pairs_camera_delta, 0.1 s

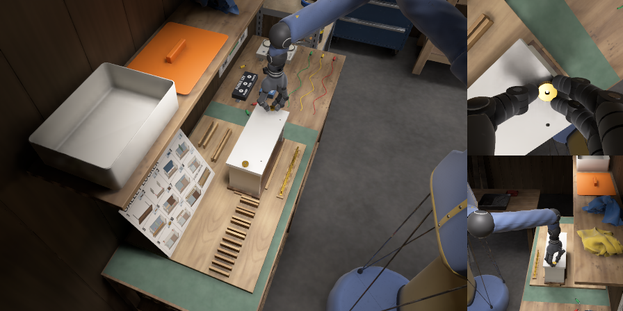R 166 -215 1546, 1 61 79, 92 -32 23, 15, tips 0 -19 177, 15 18 178, -15 18 178. Base. Camera 1332, -1 -61 -79

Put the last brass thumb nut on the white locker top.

position x=+0 y=+0 z=+0 rotation rx=+0.0 ry=+3.2 rz=+4.2 grip=-15 thumb thumb_x=+0 thumb_y=+10 thumb_z=-4 index index_x=+0 index_y=-8 index_z=-2 middle middle_x=+0 middle_y=-7 middle_z=-2 | base forward=+0 left=+0 turn_left=+0.0
